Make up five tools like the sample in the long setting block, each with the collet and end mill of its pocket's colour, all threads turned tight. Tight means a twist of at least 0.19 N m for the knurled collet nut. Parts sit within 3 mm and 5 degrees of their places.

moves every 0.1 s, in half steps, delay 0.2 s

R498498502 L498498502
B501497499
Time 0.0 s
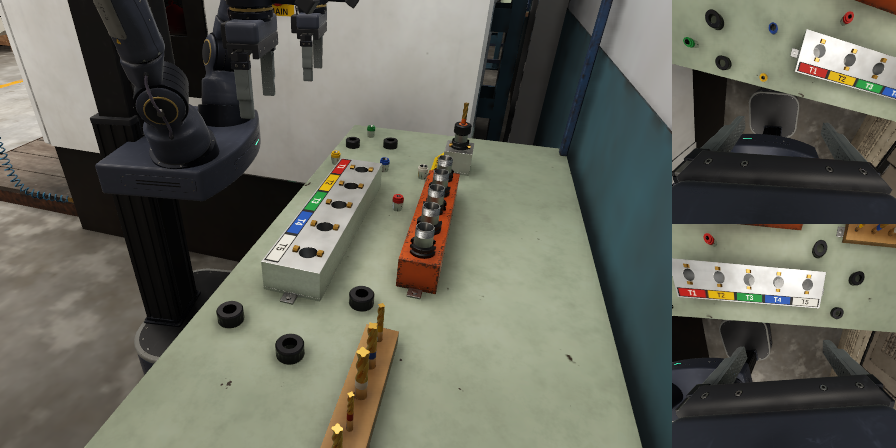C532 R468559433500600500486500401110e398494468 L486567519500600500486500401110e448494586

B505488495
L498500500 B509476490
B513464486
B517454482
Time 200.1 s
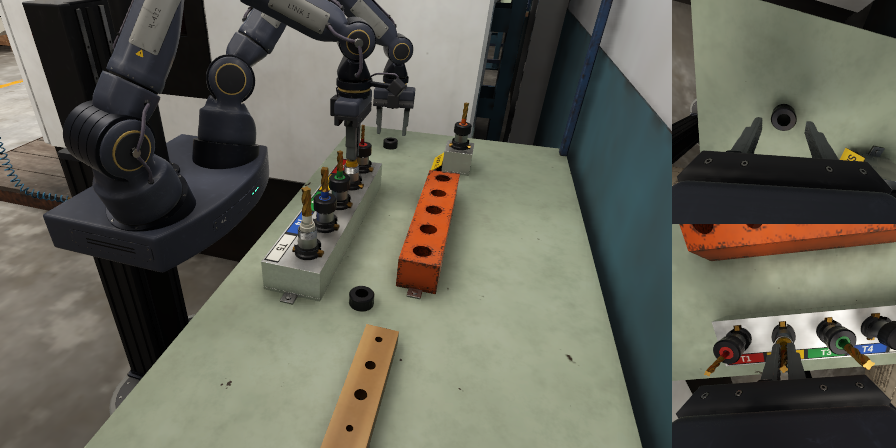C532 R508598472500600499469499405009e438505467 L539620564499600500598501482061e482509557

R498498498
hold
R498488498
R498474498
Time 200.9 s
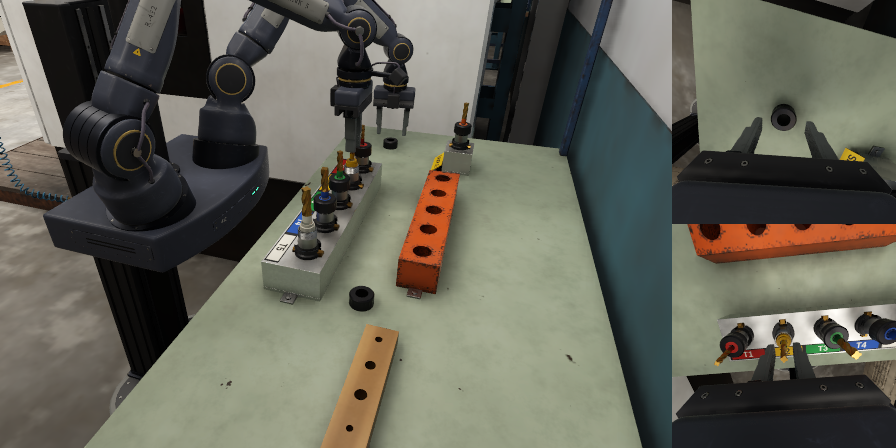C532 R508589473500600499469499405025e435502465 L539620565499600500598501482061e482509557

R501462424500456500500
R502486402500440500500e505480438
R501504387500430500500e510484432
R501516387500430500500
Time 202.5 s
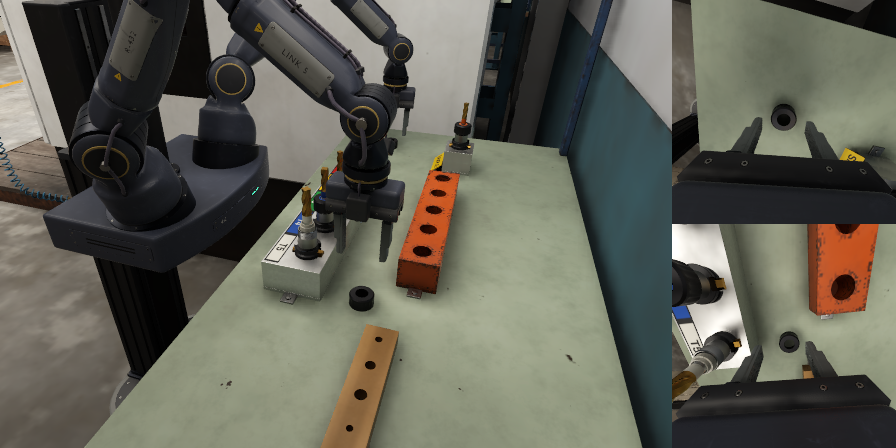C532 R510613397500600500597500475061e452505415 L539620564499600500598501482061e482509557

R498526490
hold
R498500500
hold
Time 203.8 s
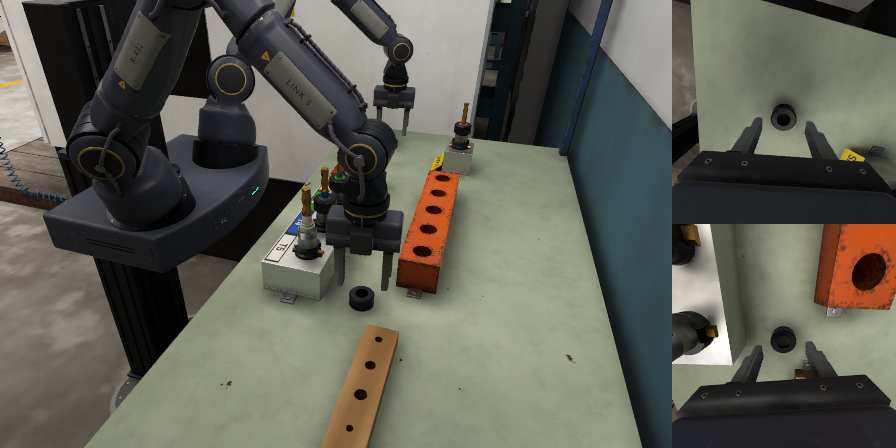C532 R510621394500600499598499481061e456509412 L539621564500600500598501482061e482510557

R498530500 L498526498e515514505
R498520500 L498516498e511510502
L498506500
L498502500
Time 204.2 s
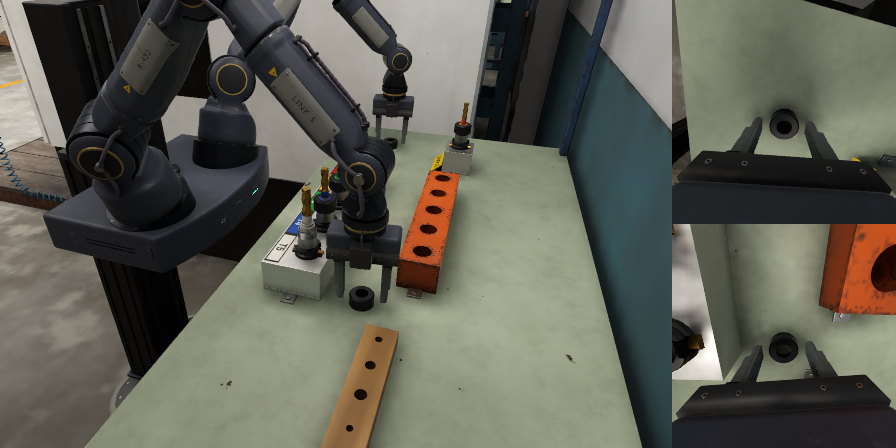C532 R510627394500600499598499481061e459512412 L539627564499600500598501482061e485512559

R498498498
R498500498500500500460 L498498498500500500460
R498500498500500500460 L498498498500500500460
R498498498500500500460 L498498498500500500460
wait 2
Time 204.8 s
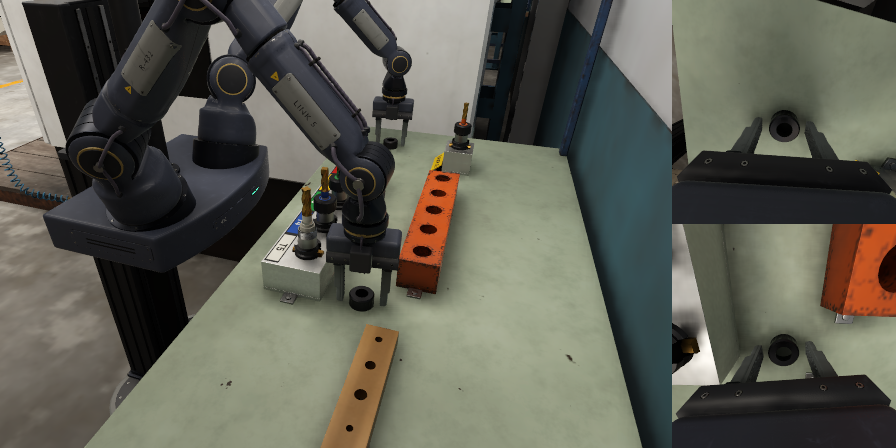C532 R510628394500600499598499481061e459512411 L539628564499600500598501482061e485513559

R498500500502500500460 L498498500500500498460
R498500500502500500490 L498498500500500498490
R498500500500500500490 L498498500502500500490
R498500498500500500490 L500498498502500500490
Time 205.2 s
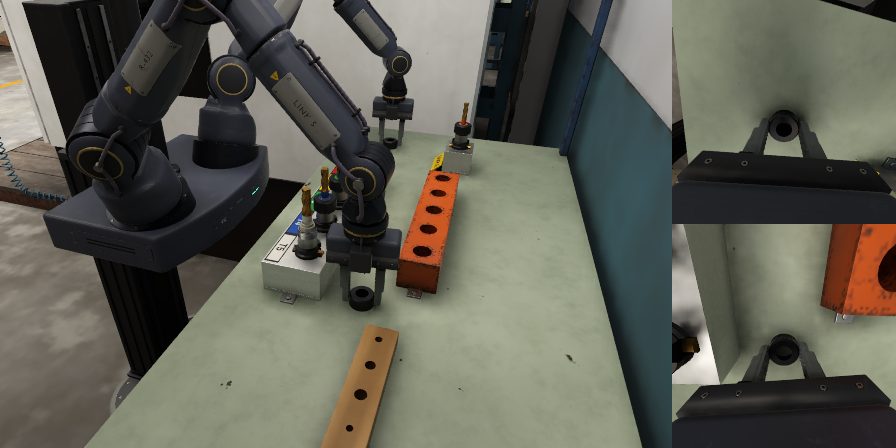C532 R510628394500600499598500481041e459512411 L539628564500600500598500482042e485513559

L500498498500500500500
hold
hold
hold
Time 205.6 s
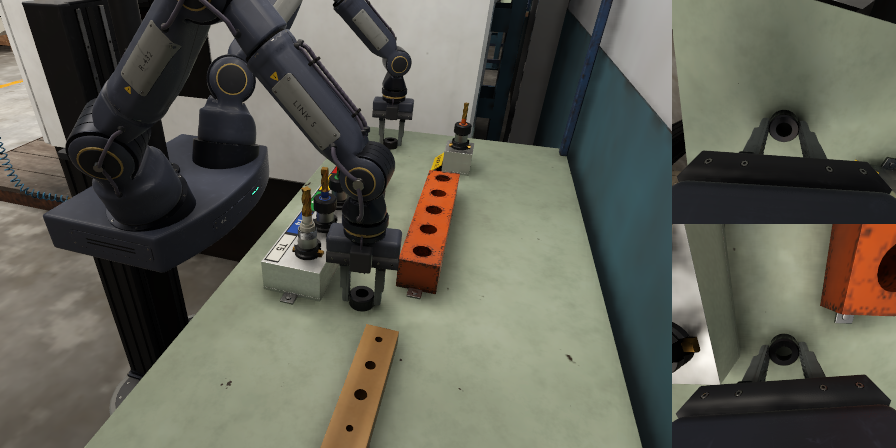C532 R510628394500600499598500482041e459512411 L539628564500600500598500482042e485513559

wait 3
R498486500 L498482498
R498468500 L497466495
R496438501500496500500e472472512 L488444474
R495414503500490500500 L480430451500498500500
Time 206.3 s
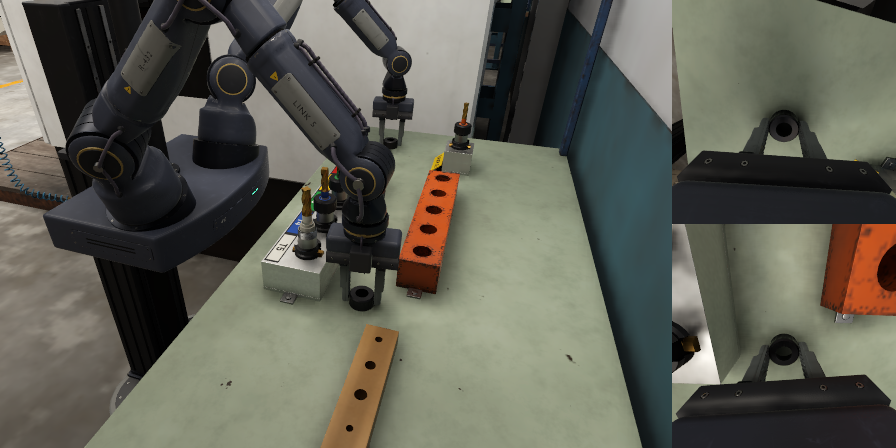C532 R510627394500600499598500481041e458510411 L539626564500600500598500482042e484511558

R489400506500480500500 L473428430
R482398510500470500500 L471436418500496500500
R475402516500456500500 L469444412
R468404521500442500500 L469448410500496500500
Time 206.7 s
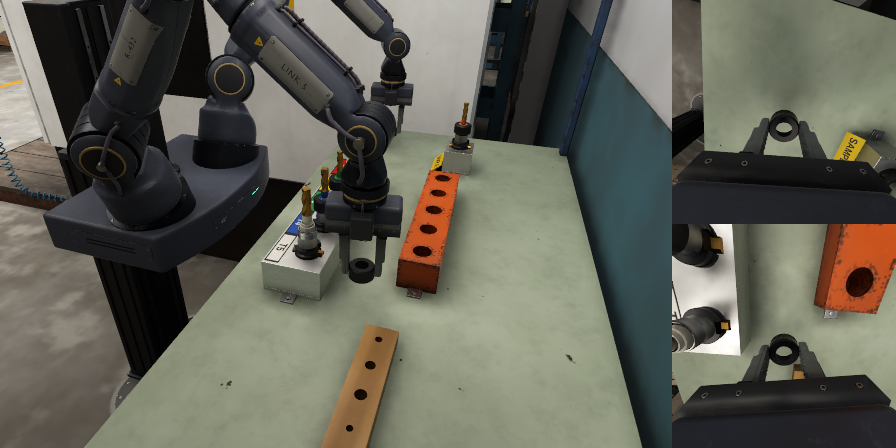C532 R509609395500600499600500492041e446502412 L535613553500600501599500483042e474503553

R460414525500428502500 L467450413500496500500
R455420530500414502500 L467448411498496500500
R452430533500410502500e430480490 L469448410498496500500
R452436533500410500500e435484493 L469448410500496500500
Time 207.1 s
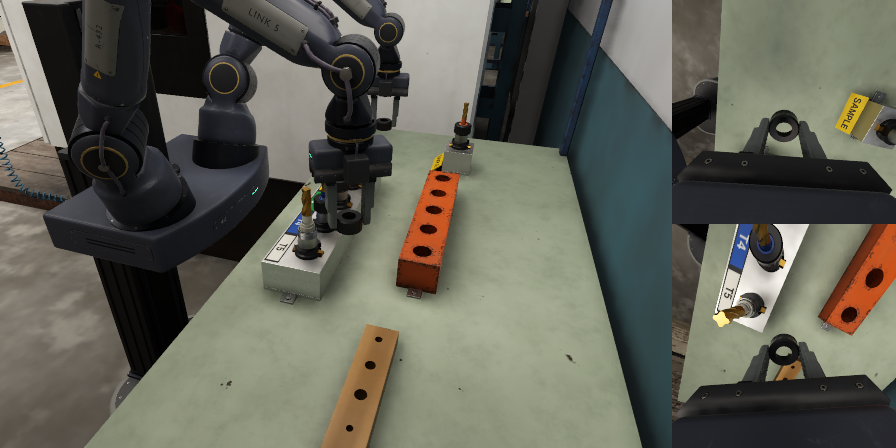C532 R502589400500600499593500538041e430495409 L529602534500600501599500486042e466497550

R453448530500412500500 L469448410500496500500
R457462527500418502500 L469450412
R464486524500432502500 L469452410498496500500
R473508518500450500500 L467456409
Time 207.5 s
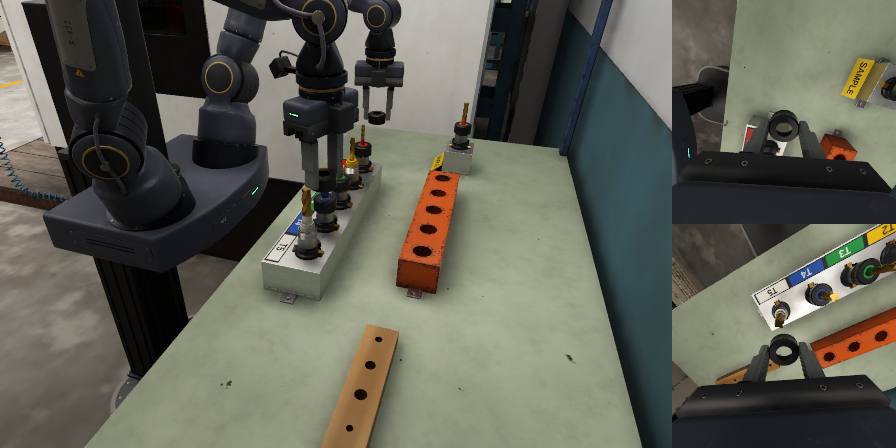C532 R492577407501600499550500587041e416492407 L522591515500600501599500489042e461495547

R484518510500470500500 L466460405500496500500
R493520504500488500500 L466466407500496500500
R496514503 L465470403500496500500
L465476403500496500500
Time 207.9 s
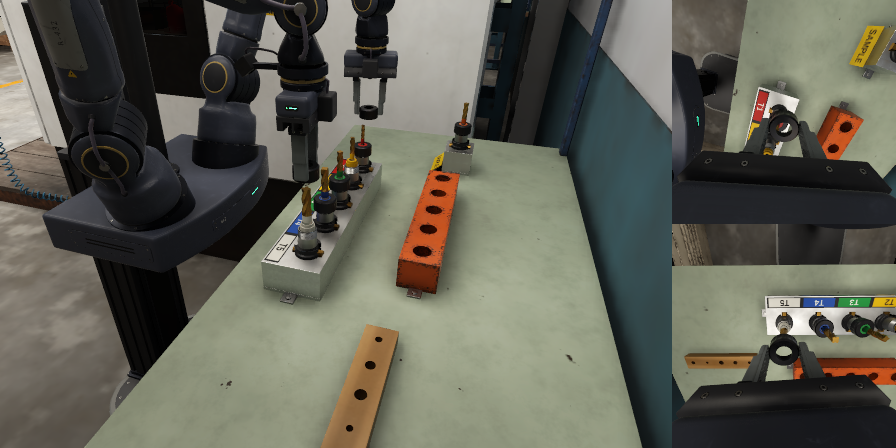C532 R487579410500600499521501598041e414492406 L516583496500600501600500492042e462494543

L467492413500496500500
L473508428e530508467
L482518455498498500500
L492520481
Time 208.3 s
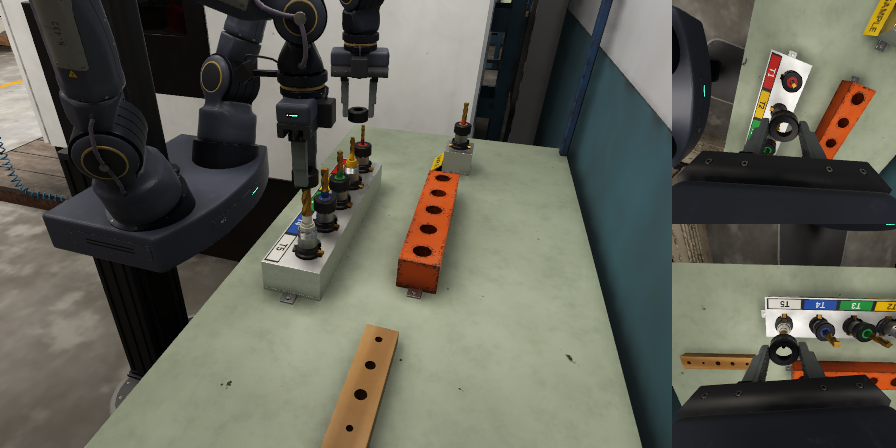C532 R487580410500600499520501598041e414493406 L509579477500600501600500495042e467495536

L497512496
L498504502
hold
hold
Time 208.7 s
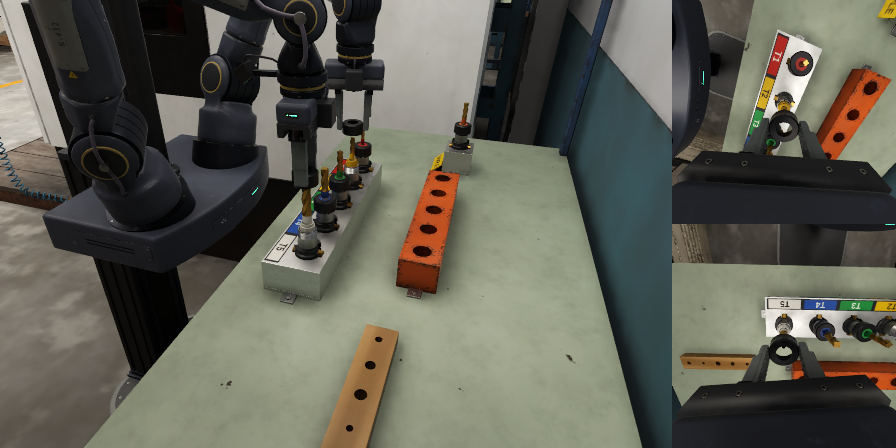C532 R487580410500600499520501598041e414493406 L508583472500600500600500496042e469496534

hold
L498498500
hold
R500498502 L498500502
hold
R498498502
hold
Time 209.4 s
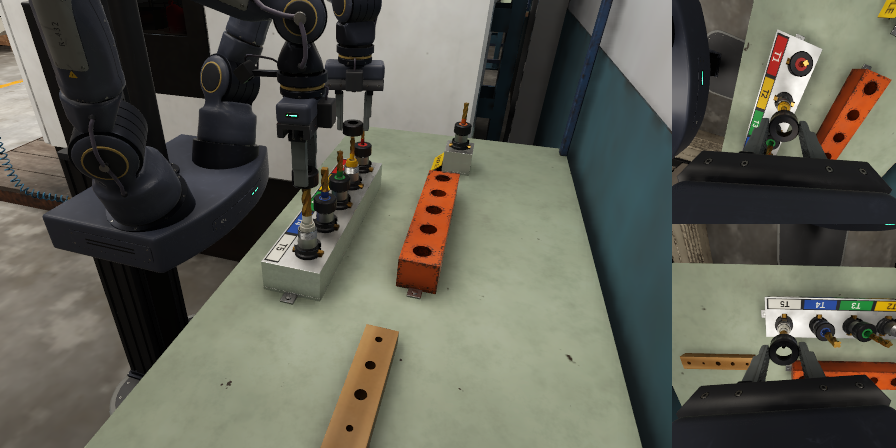C532 R488580410500600499520501598041e415493407 L508583472500600500600500496042e469496534

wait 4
R498506500 L498506500
R498516498 L498512500
R498522498 L498518502
R498526500 L498522502
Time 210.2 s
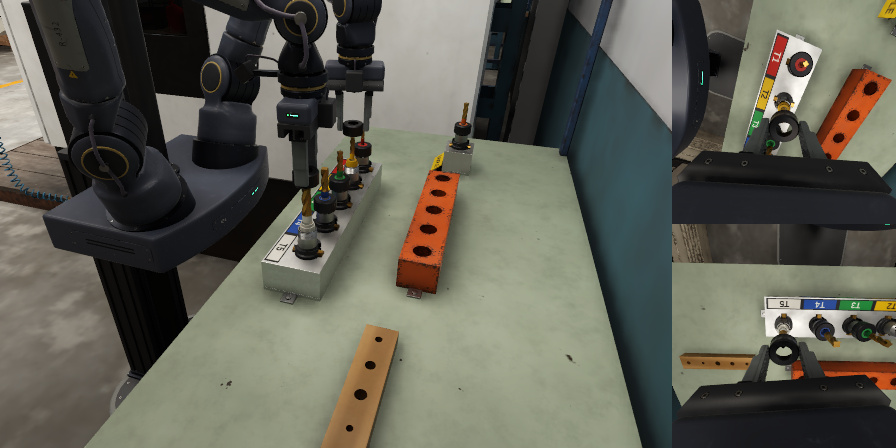C532 R488581410500600499520501598041e415493407 L508584472500600500600500496042e470496534

R498536500 L498532502
R498546500 L498540502
R500552500 L498546500
R498552500 L496546501
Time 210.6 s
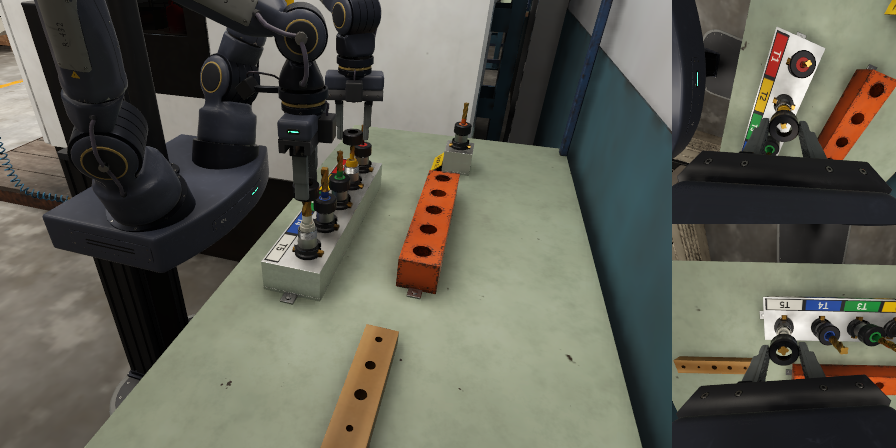C532 R487588410500600499520501598041e419493407 L508590473500600500600500496042e472497532

R498548500 L496542501
R498538500 L498530502
R498526500 L498520502
R498516500 L498514500
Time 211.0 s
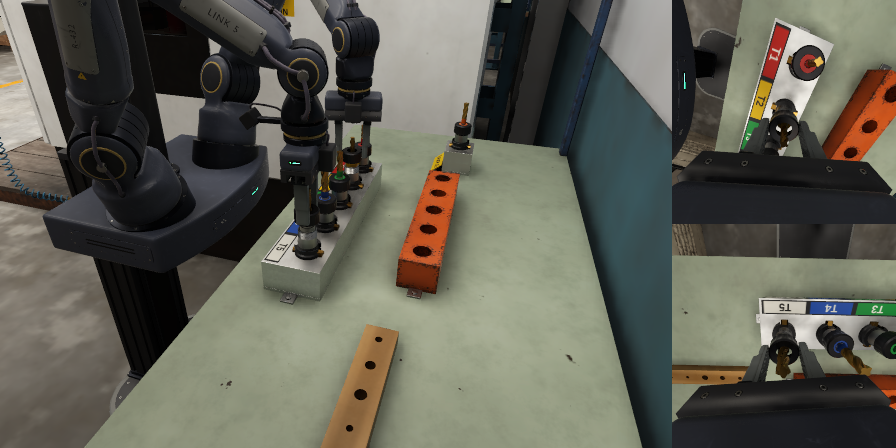C532 R488599410500600499520501598041e425495407 L508600473500600500600500496042e475498529

R498508500 L498508500
hold
hold
hold
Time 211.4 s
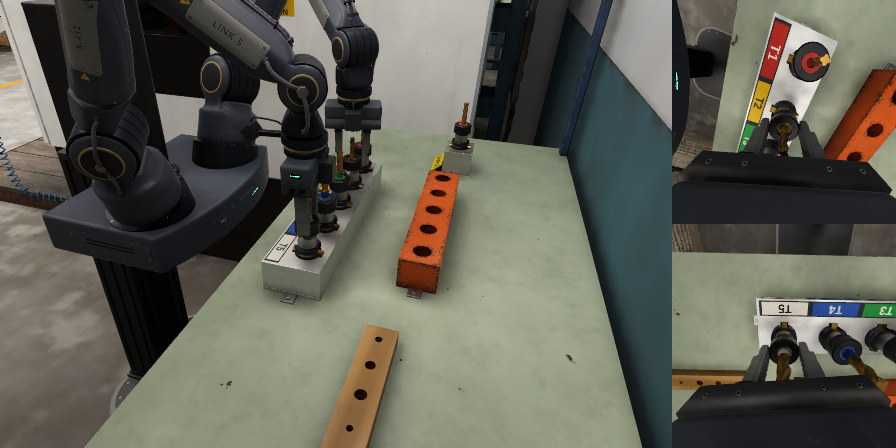C532 R488602410501600500520500598041e426495406 L508602473500600500600500496042e476499528

R498502500498548500500e508498517 L498502502500550500500
R498502500498598500500 L498502502500600500500
R498502500500620500500 L498502502500620500500
R498502500500626500500 L498502502500624500500
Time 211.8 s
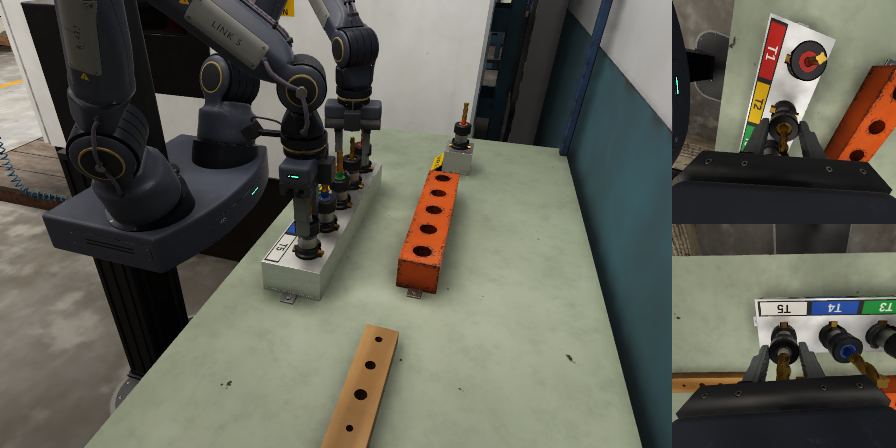C532 R488602410501600500541500591041e426494409 L508602473500600500596500473042e478500530

R498502500500626500500e511496532 L498502502500626500500e525518521
R500502500500624500500 L500502502500624500500
R500502502500622500500 L500502502500622502500
R500502502500626498500 L500502500500626502500
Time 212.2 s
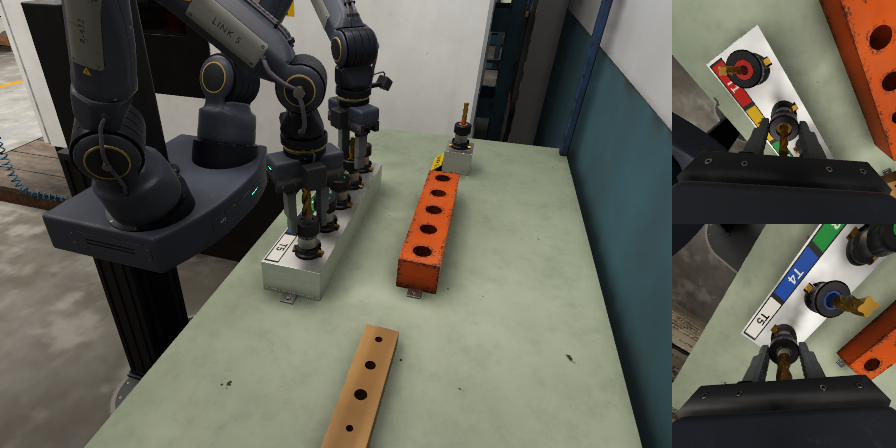C532 R487602410500600499597500525041e427493415 L508602473500600500539500408042e482502534

R498502500500626498500e513498540 L500502500500626500500
R500502500500626498500 L498502500500626500500
R500502500500624498500 L498502500500624500500e527524521
R500502500500626498500 L500502500500626502500
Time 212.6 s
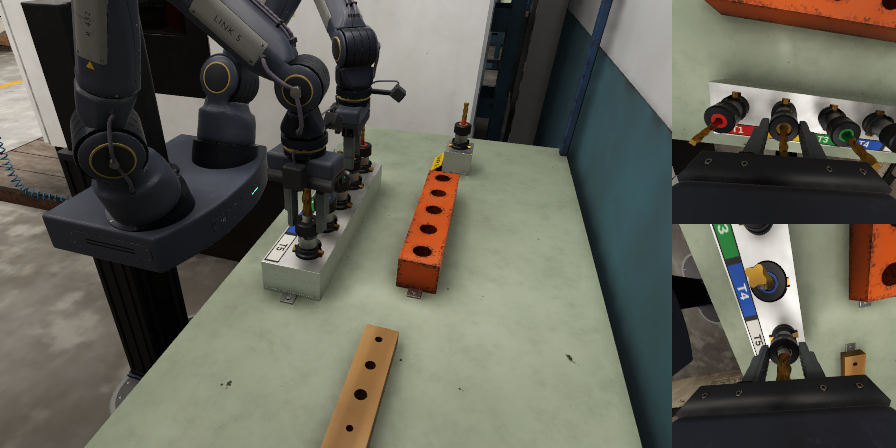C532 R487602410500600499580500440041e429493422 L508602473500600500453500412042e486505537

R500502500500624498500e515504552 L500502500500624502500
R500502500500622498500 L498502500500624500500
R500502500498622498500 L498502500500624500500
R500502500498626498500e522512565 L498502500500626500500
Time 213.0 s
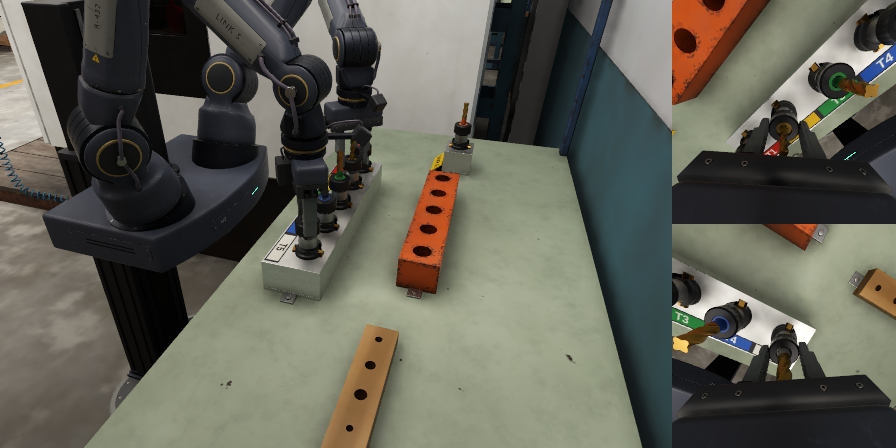C532 R487602410500600500503500400041e432493432 L508602473500600501402500482042e491510541

R500502500500624498500 L498502500500622502500
R500502498498624498500 L498502500500622502500e530536518
R500502498498626498500 L498502500500626502500
R500502498498626498500e532532573 L498502500500626502500
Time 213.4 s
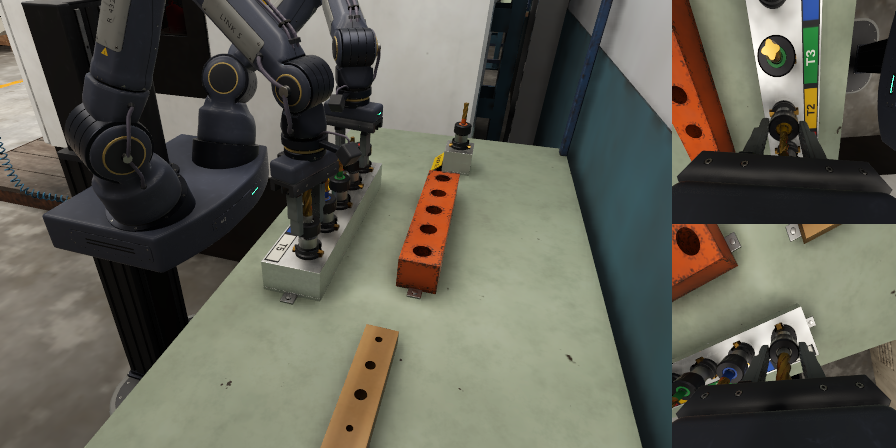C532 R487602410500600500424500435041e436496444 L508602473500600500424500565042e495516545

R500502498500624498500 L498502500500624500500
R500502498500626498500 L498502500500626500500e529542512
R498502498498624498500 L498502500502624500500
R498504498498616498510 L498502500500616500510
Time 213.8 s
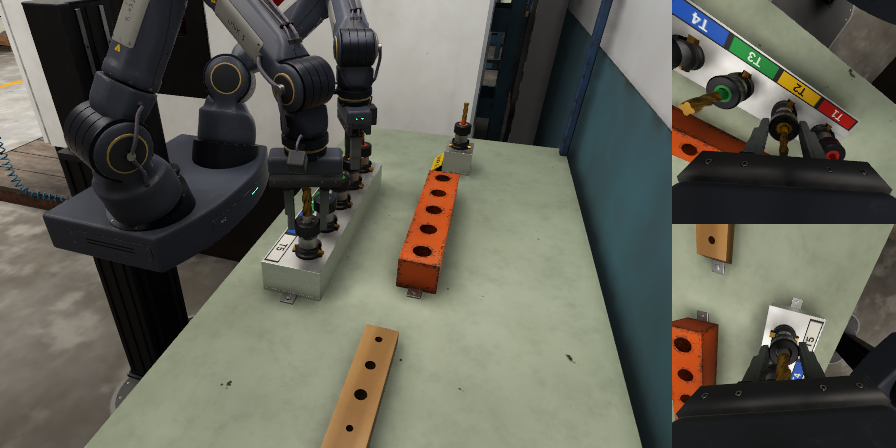C532 R488602410500600500402500520041e442502458 L508602473500600500504500600042e501524548

R498504498500572498500e520534539 L498502500500574500500
R498502498500528498500
hold
R498500500498492500500 L498498500502492500500
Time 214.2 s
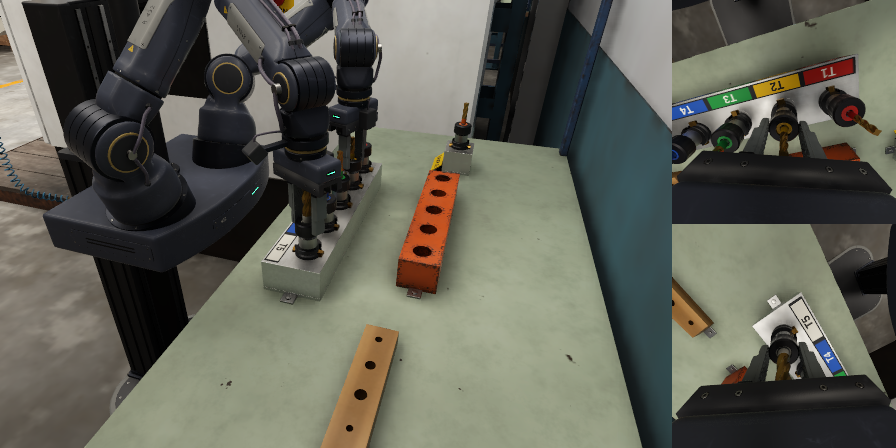C532 R488603410500600500435500576049e446509466 L508603473500600500565500576052e504529549

R498500500498450500500 L498498500502450500500e495488497
R498498500500406500500 L498498500500406500500
R498498498500384500500 L496498499500384500500
R498498498500380500500 L496498499500380500500e479466488
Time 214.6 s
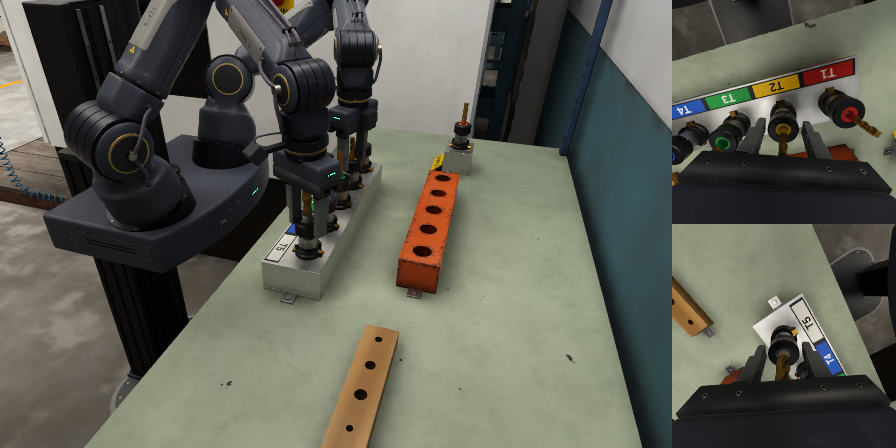C532 R488603410500600499419501558051e443505462 L508603473500600500545500589052e502526548

R498498500500378502500 L498498498500378500500
R498500500500378502500 L500500500502378500500
R500500500500378500500e477478437 L498500500502376500500e476470483
R498498498500378500500 L498498498500378498500
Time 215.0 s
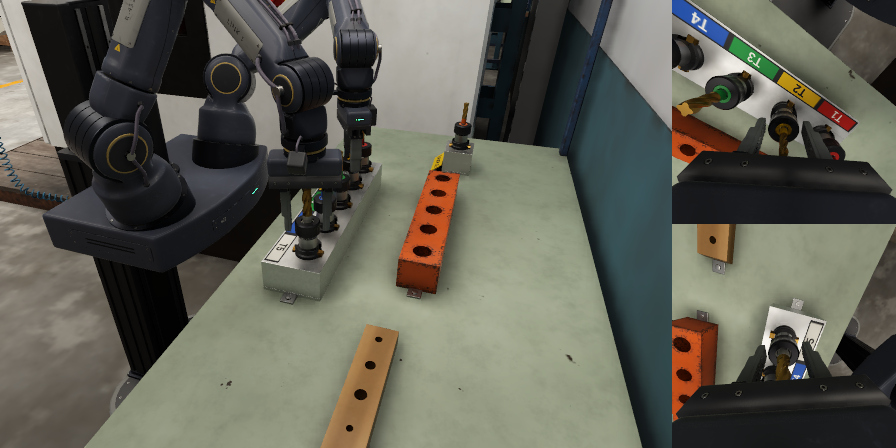C532 R488603410500600499404500474051e437497448 L508603473499600500460500591052e497518545

R498498500500380500500 L498498500500380498500
R498498500500380500500 L498498500500378500500e480474484
R498500500498378502500 L498498500500376500500
R498498500498378502500e488496451 L498498500500376500500
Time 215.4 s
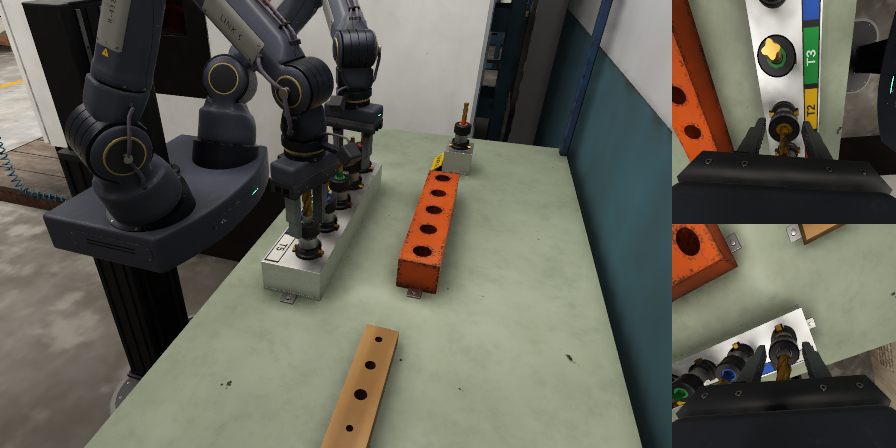C532 R488603410501600499460500408051e433493434 L508603473500600500403500526052e492512542

R498498500500380500500 L498500500500380500500
R496498501500380500500 L498500500500380500500
R498500500500380500500e494500460 L498498500502380500500e484484483
R498500500500378502500 L498498500500378500500
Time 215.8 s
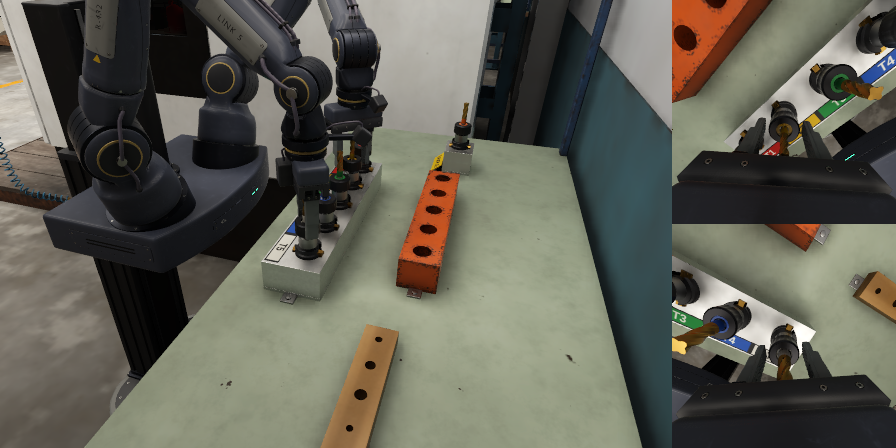C532 R488603410500600499547499412051e429493423 L508603473500600500420500440052e487507538

R498498500500380502500 L498498500500378500500
R498498500500378500500 L498498500500378500500
R498498500500378500500e494504473 L498498500500380500500
R498500500498380500500 L498500500500380500500
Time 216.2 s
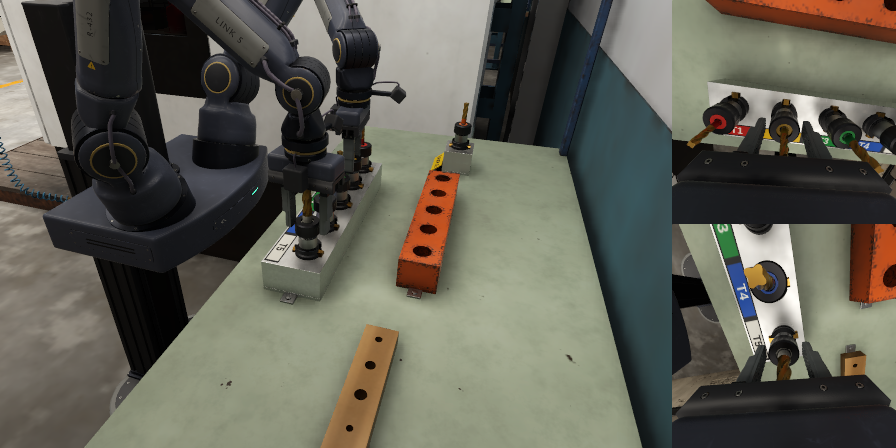C532 R488603410500600499598500481051e428493415 L508603473500600500497500400052e483503534

R498500502500378500500 L498500500500376500500
R496500501500388500500 L498498500502386498500e487490486
R498498500500426500500 L498498500502426498500
R498498500500472500500 L498500502500472500500
